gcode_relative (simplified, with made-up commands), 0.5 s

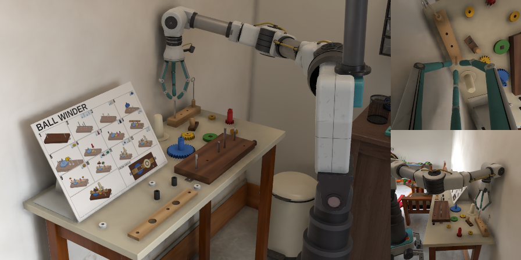R 615 -486 124, 0 0 -100, -35 94 0, 21, tips 0 -17 199, 15 9 200, -15 8 199. Base. Camera 63 1324 869, 23 -88 -43, -97 -25 1

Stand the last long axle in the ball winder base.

G91 G1 X-0.4 Y-0.9 Z-22.3 A0.0 B0.0 C0.0 S21.5
